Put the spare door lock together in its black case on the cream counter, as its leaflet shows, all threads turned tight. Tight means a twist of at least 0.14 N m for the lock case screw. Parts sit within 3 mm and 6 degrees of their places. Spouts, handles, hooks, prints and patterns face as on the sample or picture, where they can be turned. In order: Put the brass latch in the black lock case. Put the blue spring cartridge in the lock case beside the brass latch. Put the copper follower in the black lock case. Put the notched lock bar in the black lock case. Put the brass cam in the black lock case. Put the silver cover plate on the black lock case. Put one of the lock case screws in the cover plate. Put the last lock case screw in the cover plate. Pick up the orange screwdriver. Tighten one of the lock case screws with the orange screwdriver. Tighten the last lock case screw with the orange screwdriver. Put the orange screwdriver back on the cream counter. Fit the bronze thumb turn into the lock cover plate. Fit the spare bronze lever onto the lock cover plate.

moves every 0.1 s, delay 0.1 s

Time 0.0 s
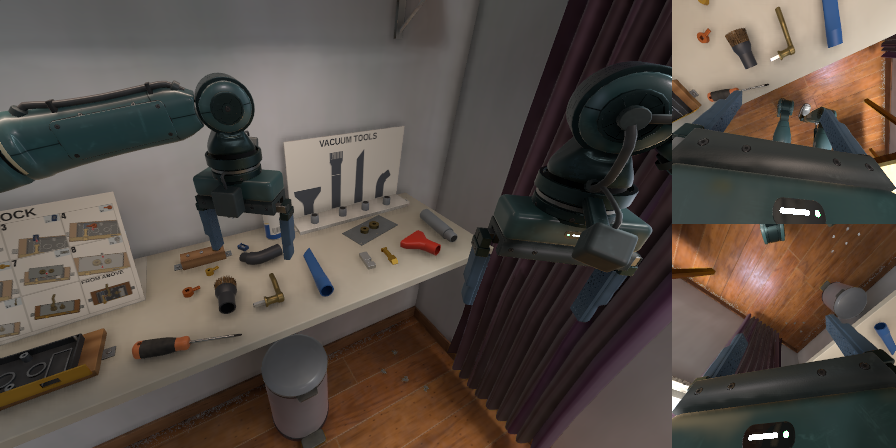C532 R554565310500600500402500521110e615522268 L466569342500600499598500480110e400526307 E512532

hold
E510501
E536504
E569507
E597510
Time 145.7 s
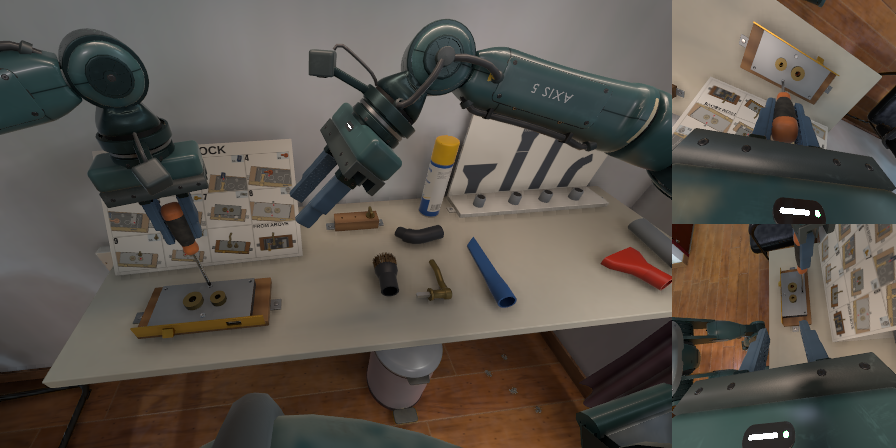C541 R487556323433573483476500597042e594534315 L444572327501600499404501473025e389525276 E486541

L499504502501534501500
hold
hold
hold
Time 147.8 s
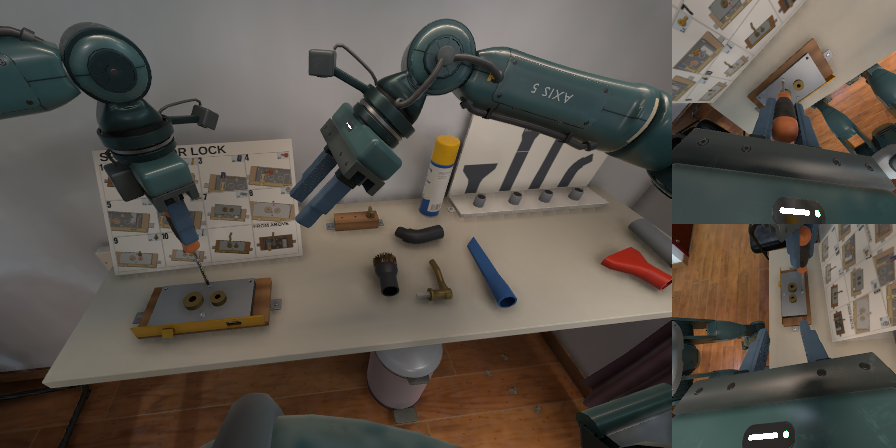C541 R487557323433573483476500597042e595534315 L445571326500600499577499436025e391517275 E486541

L500500501500440500500e503490498
L500500501500440500500
L500499502500440500500
L500500501500441500500e503490498
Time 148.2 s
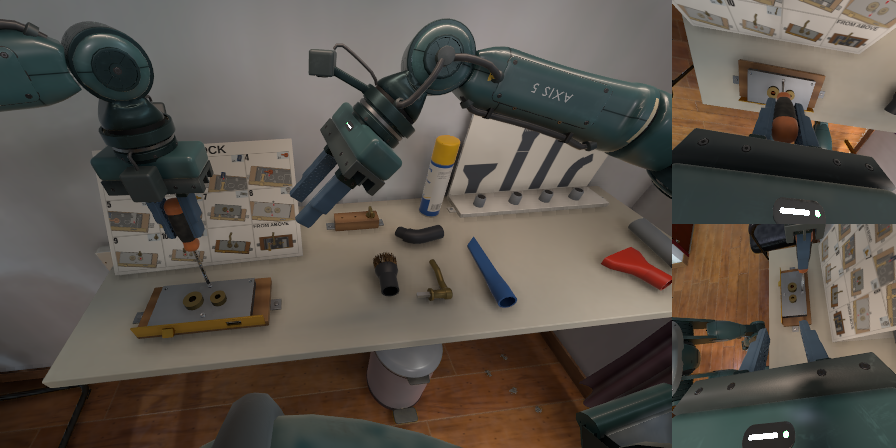C541 R487556323433573483476500597042e595534315 L445570327500600499599500517025e392513274 E486541

L499500501500440500500
L499499501501440500500
L498501501501444500500e504490497
L499505500500464500500
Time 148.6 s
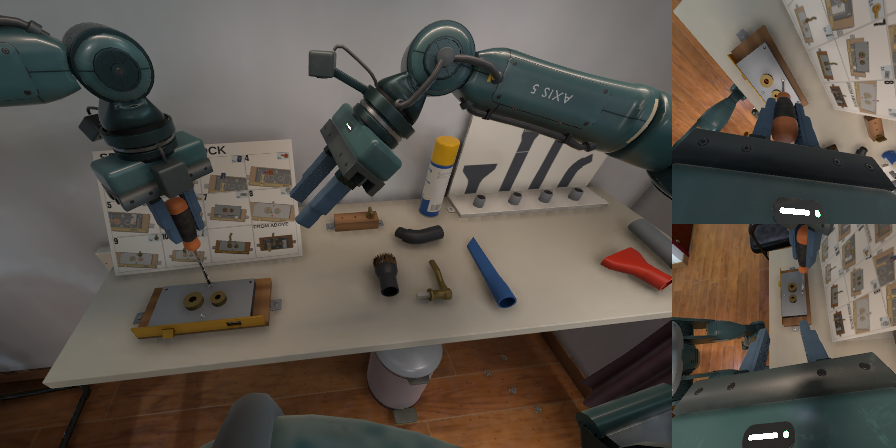C541 R487557323433573483476500597042e595534315 L445571328501600499552500585025e393509273 E486541

L500508500500486500500
L500507500
hold
hold
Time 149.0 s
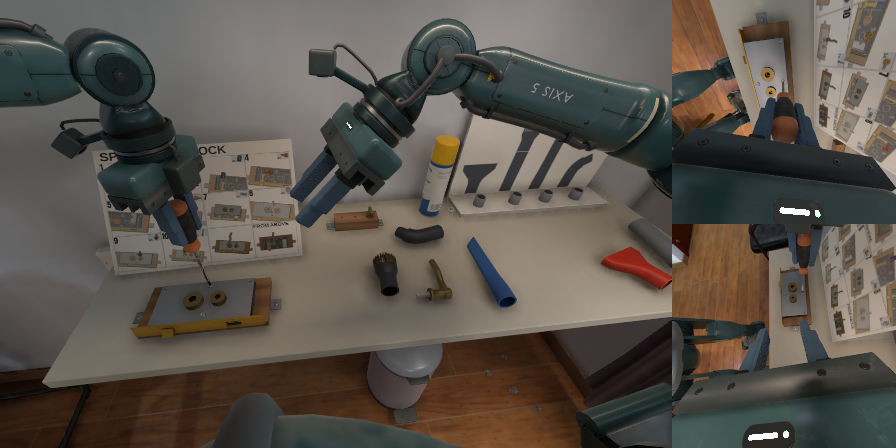C541 R487556323433573483476500597042e594534315 L445572328501600499522501598025e394507273 E486541

L500505500500522500500
L501505500500544500500
L501505500500554500500e496511503
L500505500500555500500e496510502
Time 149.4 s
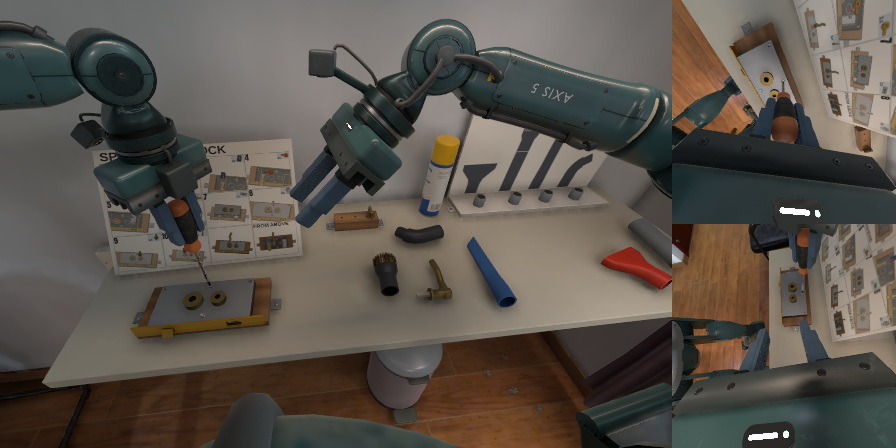C541 R487556323433573483476500597042e594534315 L445572327500600499557501582025e394509274 E486541

L500505499500557500500e496509501
L500505499500557500500e495511501
L499505499500556500500e496511502
L499505499499556500500e496511502
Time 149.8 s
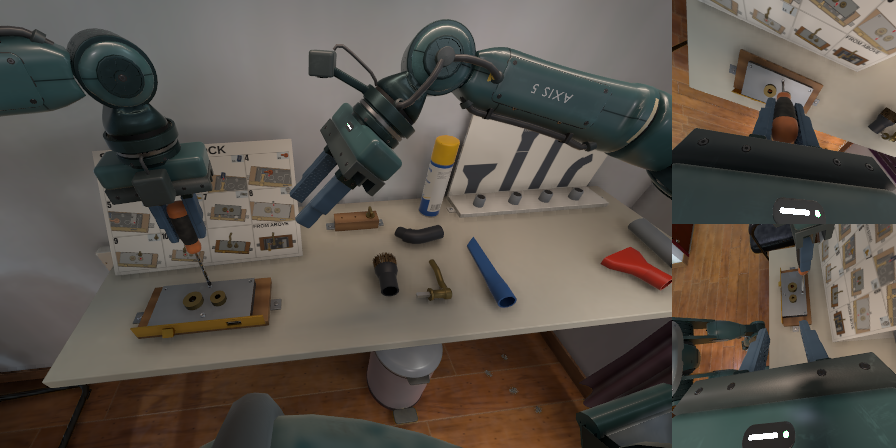C541 R487557323433573483476500597042e594534315 L446572327500600499598500518025e392513274 E486541

L499505499499557500500e497511502
L499505499500557500500e497509501
L498505499500556500500e496509500
L498505499500556500500e497509501
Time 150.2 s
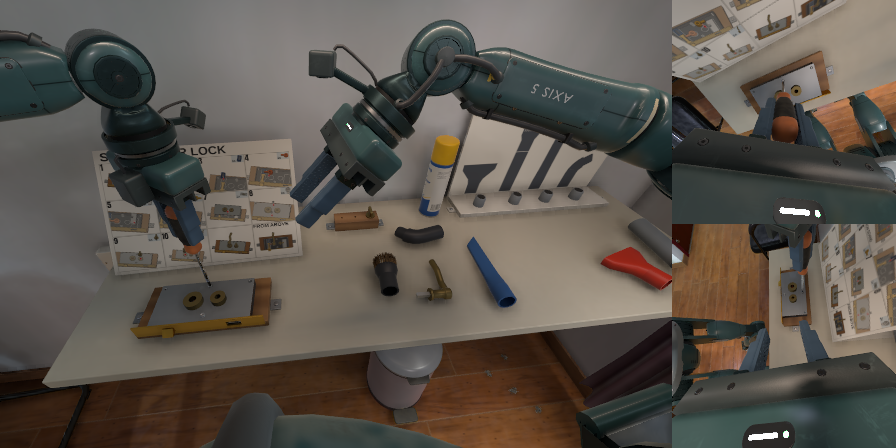C541 R487557323433573483476500597042e594534315 L445572326500600499582499443025e391516275 E486541

L498505499500555500500e497509501
L498505499500556501500e497510501
L497505500500557501500e498509501
L497505501499556501500e498508501
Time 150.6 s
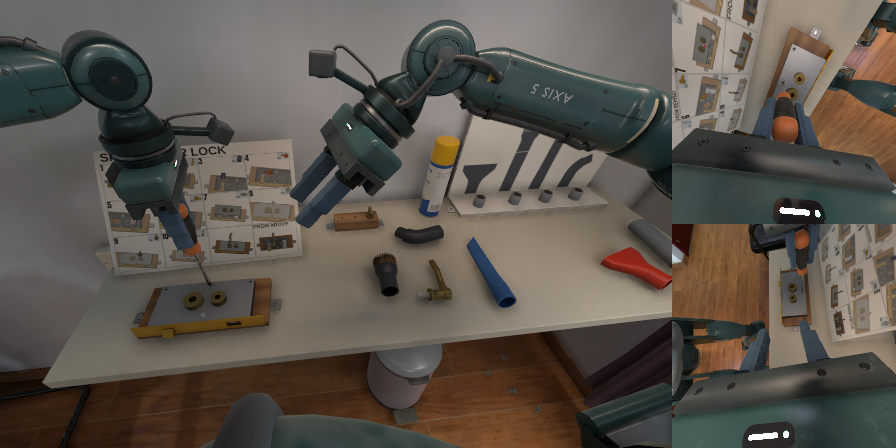C541 R487557323433573483476500597042e595534315 L445572326500600500518500402025e390519275 E486541

L497505501499556501500e498508501
L497505501500556501500e498508501
L497505501500555501500e498509501
L497505501500555501500e498509501
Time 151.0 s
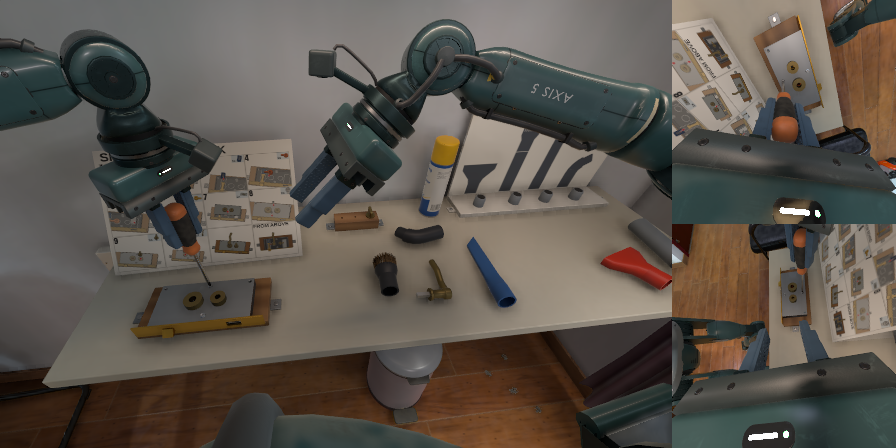C541 R487557323433573483476500597042e594534315 L445572326501600499435500424025e389523276 E486541

L498504502500555501500e499507501
L498504502500554501500e499507501
L498504502501543501500e500504501
L500500500500490500500e500500500
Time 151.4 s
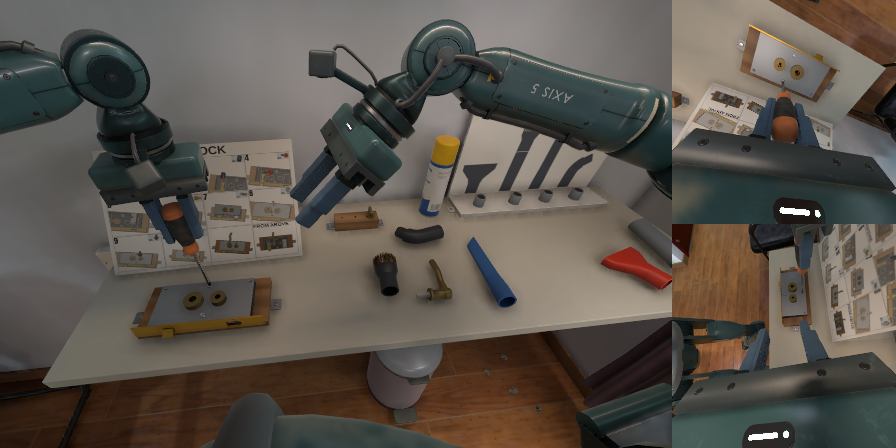C541 R487557323433573483476500597042e594534315 L444572327501600499402500479025e389524276 E486541

hold
hold
hold
hold
L499502500501505500500
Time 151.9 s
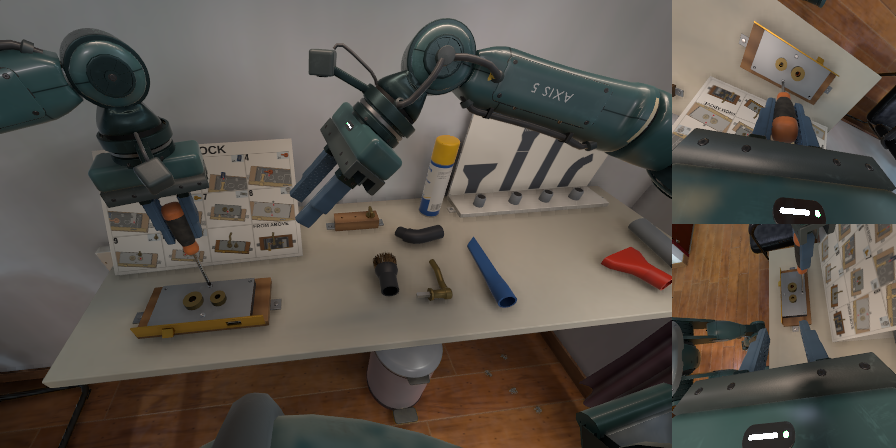C541 R487556323433573483476500597042e595534315 L444572326501600499407500463025e389524276 E486541

R500501500 L499504501501510500500
L499505501501513501500
L499505501500513501500
L499505501500508501500
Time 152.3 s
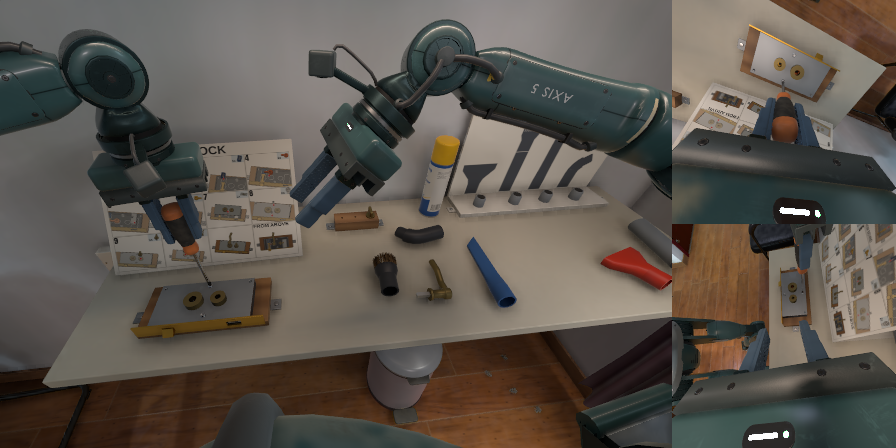C541 R487557323433573483476500597042e594534315 L444572327501600499404500473025e389525276 E486541

hold
hold
L499494501
R498500500 L499485501501500500500
